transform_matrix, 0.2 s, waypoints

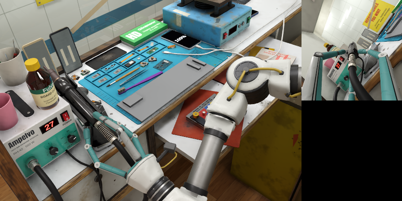R 704 273 854, 94 1 33, 33 0 -94, 48, tips 0 -30 199, 27 15 200, -26 15 200. Base. Camera 235 498 1339, 57 -49 -65, -70 -71 -8
matrix: 0.006 0.328 0.945 0.704 -1.000 0.001 0.006 0.273 0.001 -0.945 0.328 0.854; gripper: 0.048; thumb: 0.000 -0.030 0.199; index: 0.027 0.015 0.200; middle: -0.026 0.015 0.200
base: 0.000 0.000 0.000

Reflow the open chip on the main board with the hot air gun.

matrix: 0.006 0.326 0.945 0.704 -1.000 0.001 0.006 0.273 0.001 -0.945 0.326 0.853; gripper: 0.045; thumb: 0.000 -0.028 0.199; index: 0.025 0.014 0.200; middle: -0.024 0.014 0.200
